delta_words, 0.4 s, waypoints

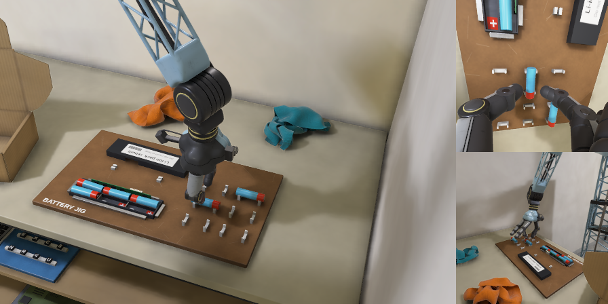R -21 759 863, 2 98 19, 32 -19 93, 28, tips 0 -27 176, 30 124 157, 0 24 178, -30 122 159. Camera 839, 3 61 80, 100 -4 0

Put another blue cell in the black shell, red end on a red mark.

R right 5 down 8 tipaway 0 open 1t500500500i500500500m500501500r500503497
